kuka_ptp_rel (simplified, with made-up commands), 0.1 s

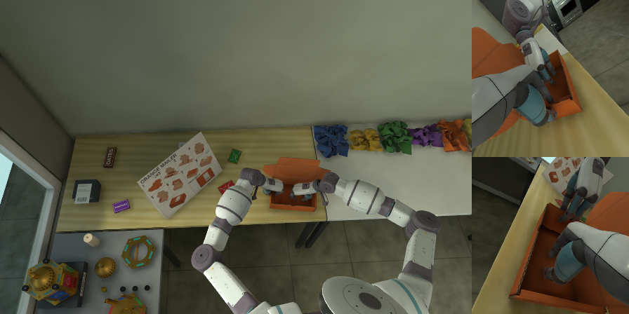R joints 73 45 -74 94 79 -47 -23, 691 -112 822, -1 1 -100, 44 90 0, 15, tips 21 32 152, 23 81 153, 9 54 90. L joints 73 29 -62 79 92 -69 -62, 730 24 869, 3 -7 -100, 11 99 -6, 7, tips 19 -35 153, 25 -70 151, 9 -54 87. Torso joints 514. Base. Camera 88 345 2578, 47 -9 -88, -20 -98 -1

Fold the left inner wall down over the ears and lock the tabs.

R: PTP_REL {A1 0.02, A2 -0.06, A3 0.00, A4 -0.07, A5 0.04, A6 -0.03, A7 -0.04}
R: GRIP(21.7)
L: PTP_REL {A1 1.25, A2 -0.63, A3 -1.66, A4 0.00, A5 -2.52, A6 -1.15, A7 2.28}
L: GRIP(0.0)
L: SET_thumb({thumb_x -0.4, thumb_y 1.5, thumb_z 0.5})
